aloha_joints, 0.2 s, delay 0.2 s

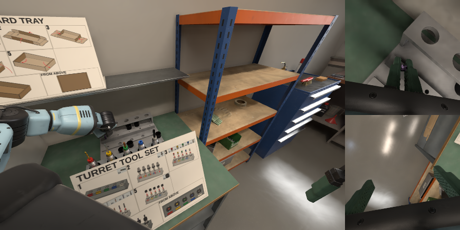R joints 91 62 -56 131 -76 112 -101, 319 -279 303, 0 1 -100, 17 99 1, 110. L joints 102 64 -122 82 -125 66 112, 479 611 64, 15 57 -81, 97 -25 0, 9. Torso joints 503. Base. Camera 116 30 604, 76 28 -58, 34 -94 0
[1.780, 1.116, -2.137, 1.432, -2.175, 1.153, 1.947, 0.08, 1.584, 1.090, -0.972, 2.283, -1.333, 1.946, -1.757, 1.00, 0.503, 0.000, 0.000, 0.000]

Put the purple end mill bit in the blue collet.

[1.873, 1.146, -2.142, 1.511, -2.162, 1.247, 1.937, 0.00, 1.580, 1.091, -0.974, 2.280, -1.336, 1.944, -1.760, 1.00, 0.503, 0.000, 0.000, 0.000]
